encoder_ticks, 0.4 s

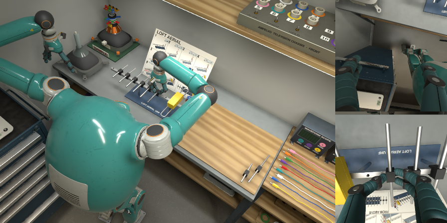R joints 93 37 -69 94 86 -91 -7, 465 -19 134, 2 3 -100, 12 99 3, 13, tips 0 -16 144, 12 14 145, -12 14 146. L joints 94 130 -51 135 -50 100 -55, 215 377 333, 0 0 -100, 0 -100 0, 126, tips 0 75 145, 12 -74 147, -12 -74 147. Torso joints 465. Base. Camera -402 -456 1186, 57 24 -78, 46 -89 6
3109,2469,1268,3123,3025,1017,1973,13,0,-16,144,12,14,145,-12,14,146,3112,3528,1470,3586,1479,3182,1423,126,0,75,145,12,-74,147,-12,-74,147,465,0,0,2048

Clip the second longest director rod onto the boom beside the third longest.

3111,2469,1270,3122,3028,1012,1973,0,0,1,136,12,1,140,-12,0,140,3112,3529,1469,3588,1479,3181,1423,126,0,75,145,12,-74,147,-12,-74,147,466,0,0,2048
